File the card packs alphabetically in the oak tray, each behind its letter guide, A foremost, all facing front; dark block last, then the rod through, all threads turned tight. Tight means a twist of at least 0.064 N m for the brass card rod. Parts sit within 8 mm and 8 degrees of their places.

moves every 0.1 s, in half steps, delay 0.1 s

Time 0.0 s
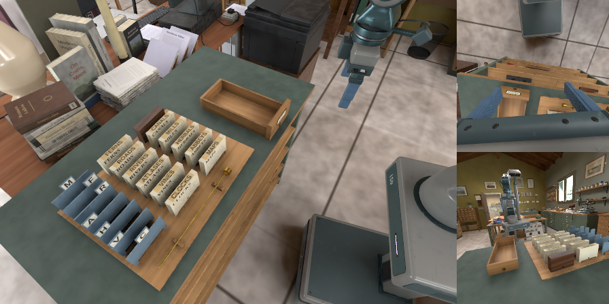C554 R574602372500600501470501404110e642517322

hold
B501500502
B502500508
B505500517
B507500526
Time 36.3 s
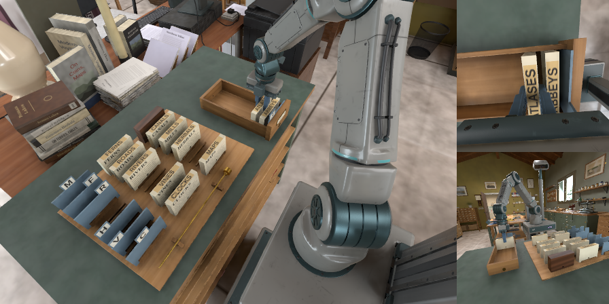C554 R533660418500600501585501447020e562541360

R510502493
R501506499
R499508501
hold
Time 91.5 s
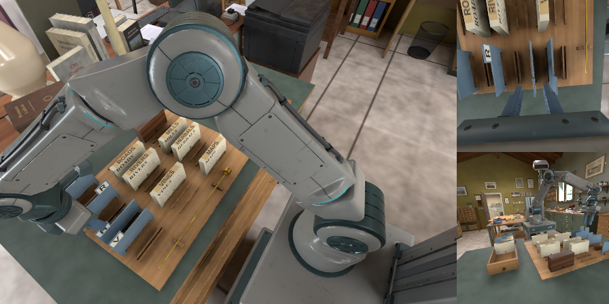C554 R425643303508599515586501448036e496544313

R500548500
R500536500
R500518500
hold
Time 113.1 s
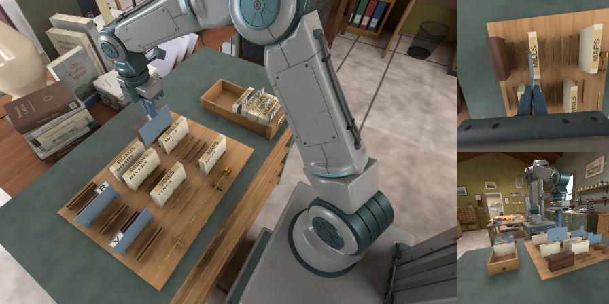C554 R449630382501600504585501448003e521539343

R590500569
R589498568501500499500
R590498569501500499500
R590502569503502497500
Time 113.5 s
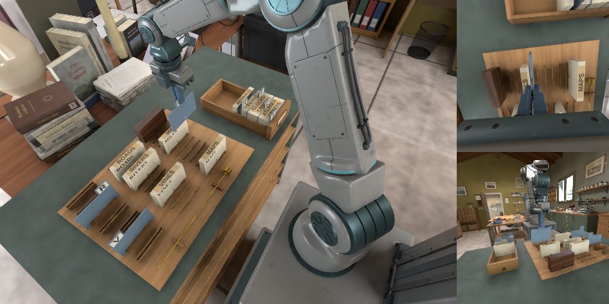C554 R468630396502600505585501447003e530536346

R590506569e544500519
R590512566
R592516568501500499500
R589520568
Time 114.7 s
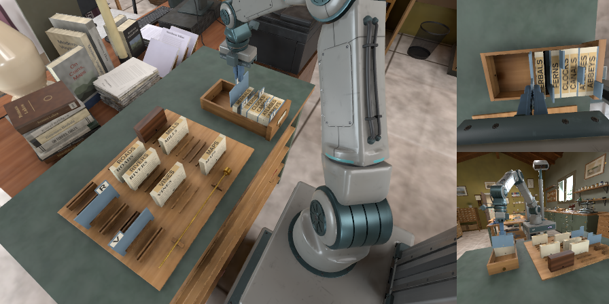C554 R512637431505600508585500447003e550541358

hold
R499508499
R497518497
R497524494
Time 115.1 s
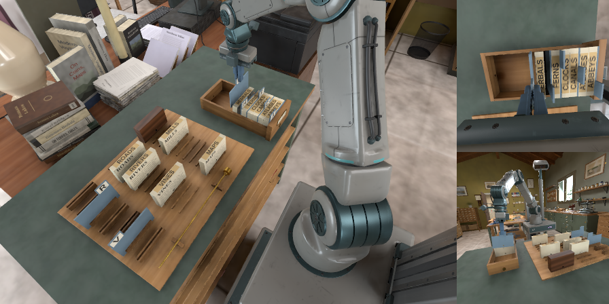C554 R511638431505600508585500447003e550541358

R497524494499500501500
R499530499496500504500
R503538506491500505500
R505546506488500505500
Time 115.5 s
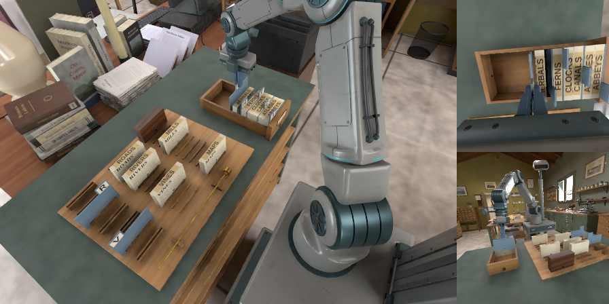C554 R511644430503600507585501447003e550542360

R508544503487500504500
R511530498
R515516492496500498500
R517504489
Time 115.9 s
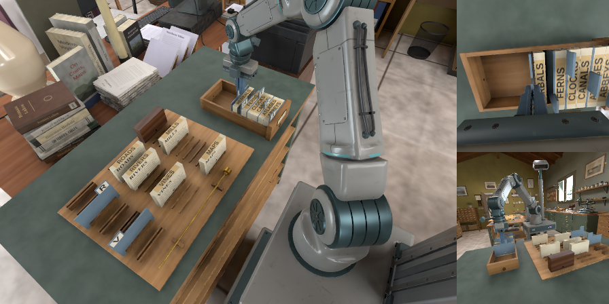C554 R513652431501600500585499447003e551548366

R517500489
R515500492
R509500495501500504500
R503500497508500512500
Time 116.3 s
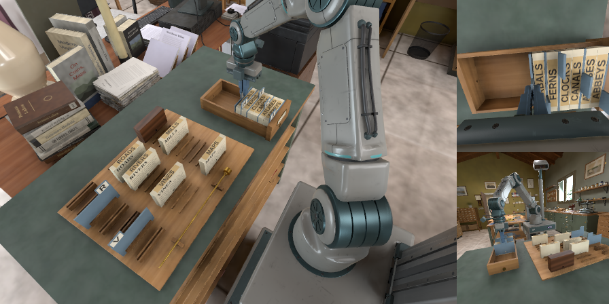C554 R516652429502600499585498447003e553547365

R501500499512500519500
R501504499512500519500
R500506500511500515500
R499504501507500507500
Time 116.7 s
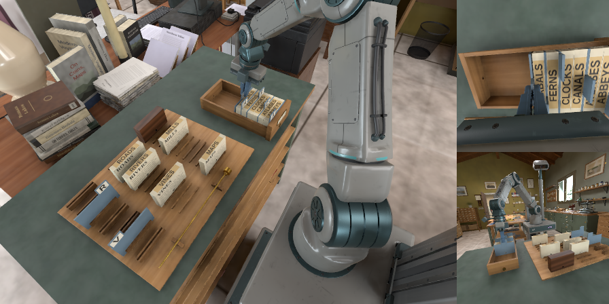C554 R516653429490599506584512447003e558544363

hold
R500500500
hold
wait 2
R500500500500500500519
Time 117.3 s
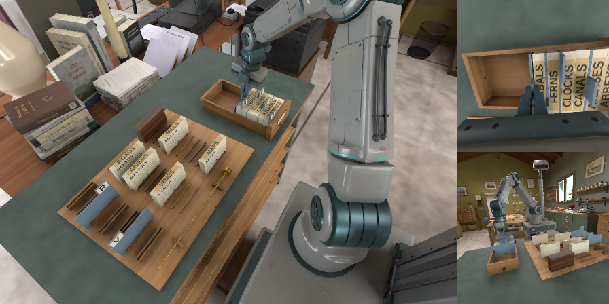C554 R516653429488599508584514447003e559543362

hold
hold
hold
R500488500
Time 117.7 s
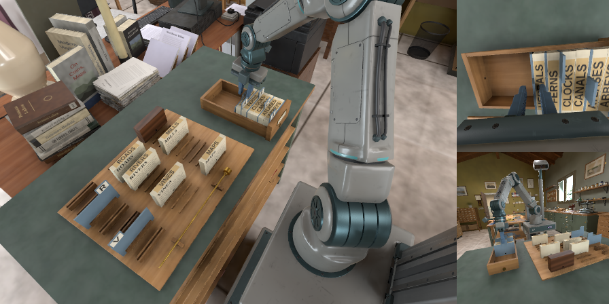C554 R516653429488599508584514447022e559543362

R500468500
R494452487
R482448462499500499500
R470462432497500497500
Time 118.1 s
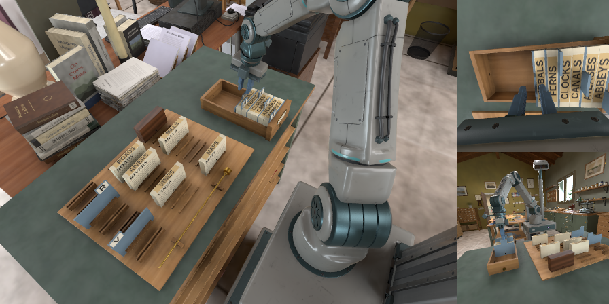C554 R516646427488599509584515447022e560541360

R461482413496500496500
R458498403496498496522
R455504400495498494500
R455506400495498494500
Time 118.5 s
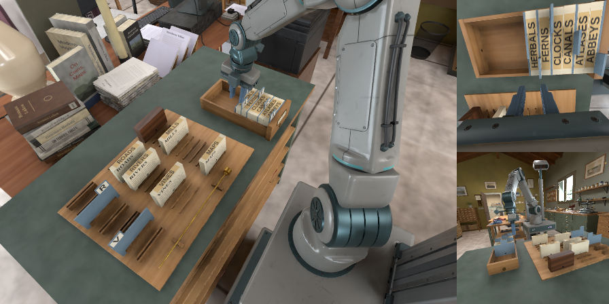C554 R508643409491599506585511448041e556533350

R455506400495500494500
R456506402496500496500
R456504402496498496500
R458504403496498496500
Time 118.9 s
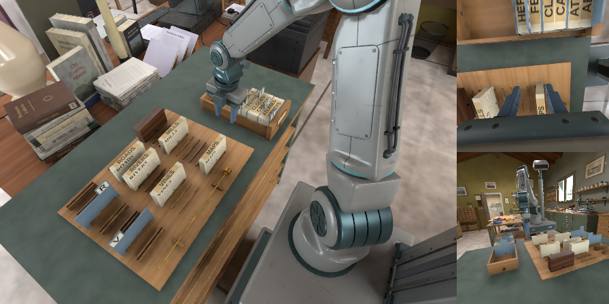C554 R499644389495600503585506448044e550529341

R459506408495500494500
R465504423496500496500
R474504445
R486502467499498499500
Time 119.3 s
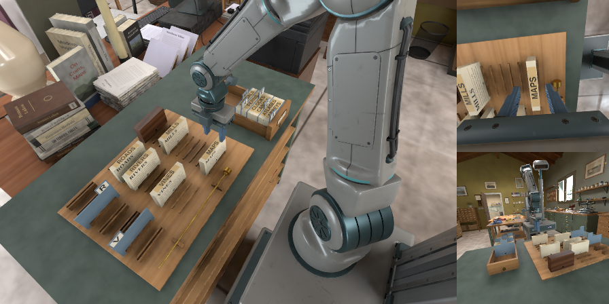C554 R491645371498600501586502448044e545526334

hold
R497500497
R500500500
hold
R500510500
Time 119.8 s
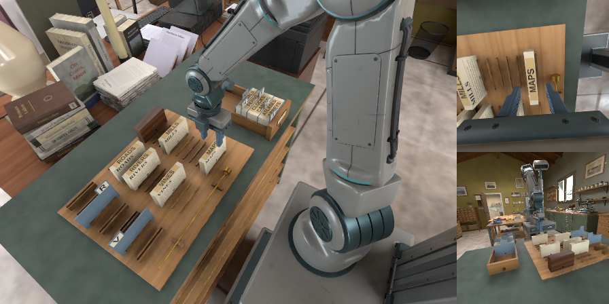C554 R490646368499600501586501449044e544526333

R498528504
R498548504
R498560504
R499558501501498499500
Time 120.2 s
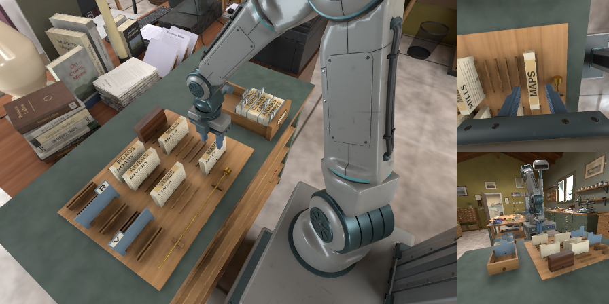C554 R490651368499600500586501449044e541528336

R499548501
R500532500
hold
R500502500
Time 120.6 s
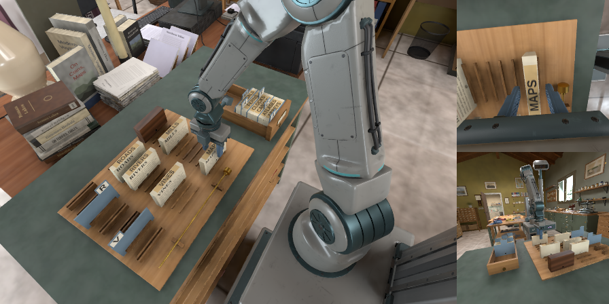C554 R490661369499600501586501449044e536532342

hold
R500500500500500500460
R500500500500500500460
R500500500500500500460
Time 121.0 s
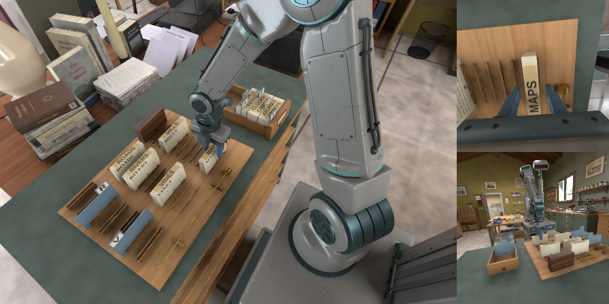C554 R490661369499600501586501449042e536532342

R500500500500500500481
hold
hold
R500488500
R500466500
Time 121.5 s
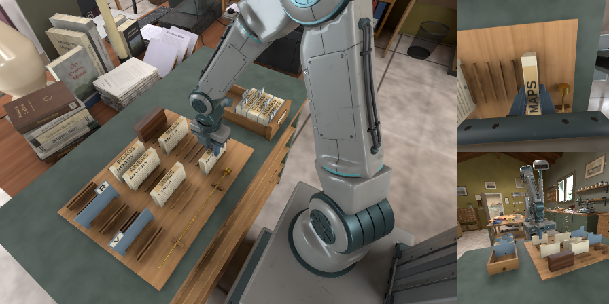C554 R490661369499600501586501449019e536532342

R498446518
R498438551501502499500
R498446583503502497500
R495460602504502496500
